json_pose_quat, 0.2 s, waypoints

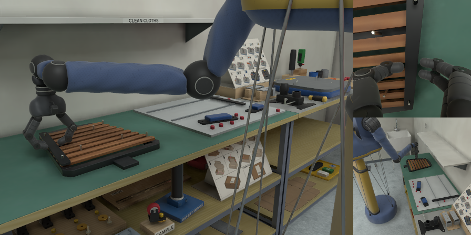R 800 -80 798, 0 0 -100, 63 78 0, 34, tips 0 -30 159, 15 26 161, -15 26 161. Base. Camera 82 763 1199, 30 -91 -28, -95 -32 0
{"arm": {"position": [0.800, -0.080, 0.798], "rotation": [0.000, -0.333, -0.943, -0.001], "gripper": 0.034, "thumb": [0.000, -0.030, 0.159], "index": [0.015, 0.026, 0.161], "middle": [-0.015, 0.026, 0.161]}, "base": [0.000, 0.000, 0.000]}

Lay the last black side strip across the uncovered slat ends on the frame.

{"arm": {"gripper": 0.035, "thumb": [0.000, -0.030, 0.158], "index": [0.015, 0.028, 0.161], "middle": [-0.015, 0.028, 0.161]}}
